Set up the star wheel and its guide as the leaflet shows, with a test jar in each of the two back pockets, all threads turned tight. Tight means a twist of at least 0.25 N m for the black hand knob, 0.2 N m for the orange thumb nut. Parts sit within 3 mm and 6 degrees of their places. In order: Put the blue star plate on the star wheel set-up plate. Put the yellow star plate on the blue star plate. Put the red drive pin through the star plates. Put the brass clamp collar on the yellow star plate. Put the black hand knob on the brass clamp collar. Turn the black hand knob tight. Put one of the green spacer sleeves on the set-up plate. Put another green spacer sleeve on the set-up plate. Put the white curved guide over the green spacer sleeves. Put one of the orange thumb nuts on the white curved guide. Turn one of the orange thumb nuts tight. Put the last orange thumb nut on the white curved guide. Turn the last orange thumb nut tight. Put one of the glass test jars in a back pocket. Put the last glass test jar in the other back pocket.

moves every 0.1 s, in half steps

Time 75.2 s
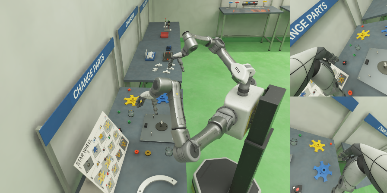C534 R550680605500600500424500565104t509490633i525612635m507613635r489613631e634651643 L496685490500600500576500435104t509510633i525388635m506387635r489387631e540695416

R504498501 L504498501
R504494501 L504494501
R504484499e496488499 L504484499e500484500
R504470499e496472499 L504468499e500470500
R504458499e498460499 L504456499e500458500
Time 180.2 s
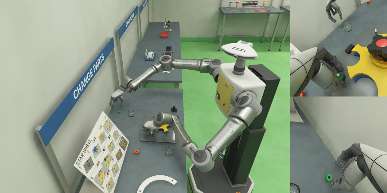C534 R431750587500600500406500467042t514522634i525580635m506580635r489544571e535678629 L497760514502600505589501454031t514475634i526428636m507429635r489454563e565722424

Lt499504500r500501506
Lt500501500r500501506
Lt500498500r500501505
Lt500497500r500501504
Lr500501502
hold
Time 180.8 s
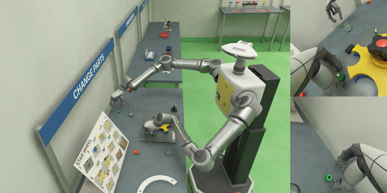C534 R431750587500600500406500467042t514522634i525580635m506580635r489544571e535678629 L497760514502600505589501454036t514475634i526423636m507423636r489457571e565722424

hold
L504496499
L504494499
L502494499
L502494499
hold
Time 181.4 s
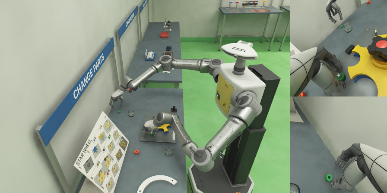C534 R431750587500600500406500467042t514522634i525580635m506580635r489544571e535678629 L497759514502600505589501454036t514475634i526423636m507423636r489457571e565721424

hold
hold
R504520501 L500474494
R504544501 L500450485
R504556501 L498442459500502500500
R503548497 L497452428500506500500
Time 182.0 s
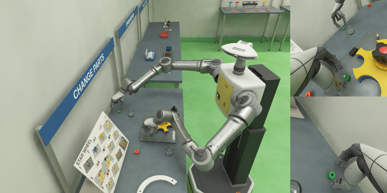C534 R431757587501600500406500467042t514522634i525580635m506580635r489544571e535683628 L497752511502600505589501454036t514475634i526423636m507423636r489457571e564717421

R505536496 L494464397498508501500
R505522496t501504500i500498500m500498500 L493478381498508501500
R504510499t501507500i500495500m500495500 L492488377498510501500
L492494377498510501500
Rt501506500i500495500m500495500 L490498378498510501500
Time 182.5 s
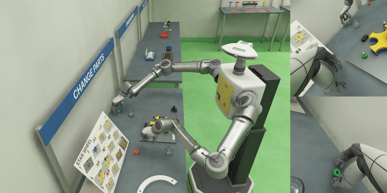C534 R431763587500600500406500467032t515527634i525576635m506576635r489544571e534687626 L494746482501600503585501447036t514475634i526423636m507423636r489457571e576705402

R504498501t501505500i500495500m500495500 L491500375498512501500e546452451
Rt501505500i500495500m500495500 L492500377498512501500e540452459
Rt501504500i500495500m500495500 L492498377496510501500
Rt501504500i500495500m500495500 L492500377496510501500
Rt501504500i500495500m500495500 L490502378498510501500
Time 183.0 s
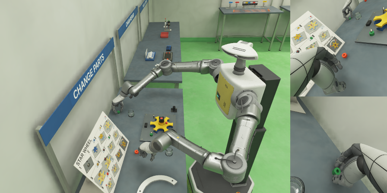C534 R431763587500600500406500467018t516534634i525569635m506568635r489544571e534687626 L491747449501600501579500438036t514475634i526423636m507423636r489457571e588694391

Rt501505500i500495500m500495500 L491508381498508501500
Rt500501500i500499500m500499500 L493514389498508501500
Rt501508498i499497499m500497499r500500499 L497526413
Rt501514495i499494498m500495497r500500497 L497530442498504501500
Rt502519493i499491497m500492496 L498524473
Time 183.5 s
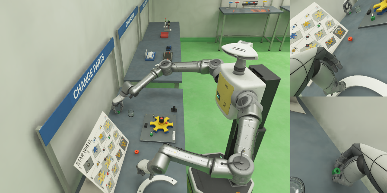C534 R431763586500600500406500467014t516536635i525567636m506566636r489544570e534687626 L489752424500600501575501434036t514475634i526423636m507423636r489457571e592693388

Rt502517494r500500497
Rt501517495i498490497m500491497r500500497
Rt501517495r500500497
Rt501517495r500501497
Rt502517494r500501497
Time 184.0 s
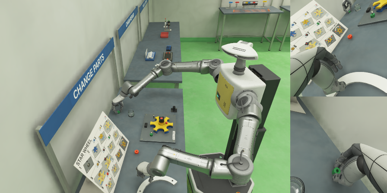C534 R431763586500600500406500467013t516536634i526567636m507565636r489544565e534686626 L489753423500600500575500433036t514475634i526423636m507423636r489457571e592693389

Rt502517494r500501497
Rt502517494r500501497
Rt501517494
R505498503t501517494r500501498 L503496503
Rt501517494
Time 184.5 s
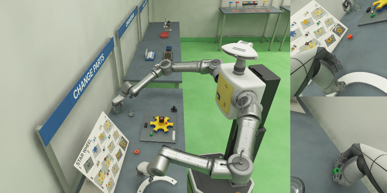C534 R431763586500600500406500467013t516536634i526567636m507565636r489546561e535686626 L489753423500600500575500433036t514475634i526423636m507423636r489457571e592693388

Rt501517494r500501499
Rt501517494
Rt501517494
Rt501517495 Lt500501500i500499500m500501499
Rt501517495 Lt498508502i498490502m499510494
Rt501517495 Lt497521502i496477502m499521477
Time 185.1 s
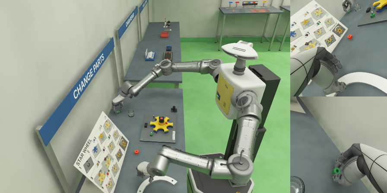C534 R431763587500600500406500467013t516536634i526566636m507565636r489547560e535686627 L489753423500600500575500433040t513480635i525417637m506429632r489457571e592693388

Rt501517494 Lt495529499i495470499m500528458
Rt501517494 Lt496526497i494476497m501519458
Rt501517494 Li494487497
Rt501517494 Li496495498m501502489
Rt501517494 Lm500501494
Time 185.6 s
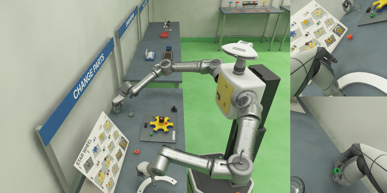C534 R431763587500600500406500467013t516536634i526566636m507565636r489547560e535686627 L489753423500600500575500433072t509510633i517390635m507454585r489457571e592693388

Rt501517494 Lm500500495
R504482501t501517495 Lt501495500i500502500m500499496
R506456500500498500500t501517495 Lt502491501i500505500
R518434497500496500500t501517495 Lt502489501i500507500
R537426491500494500500t501517494e511450534 Lt502489500i500505498
